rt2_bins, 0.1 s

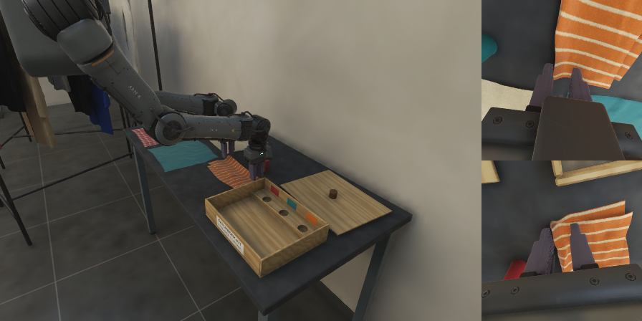R 544 -81 796, 0 0 -100, -98 -22 0, 25. L 497 129 795, 0 0 -100, -98 -22 0, 25. Base. Camera 136 -971 1402, 31 82 -48, 93 -36 1

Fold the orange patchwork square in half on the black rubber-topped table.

0 128 128 133 128 128 128 187 128 128 133 128 128 128 187 128 128 128
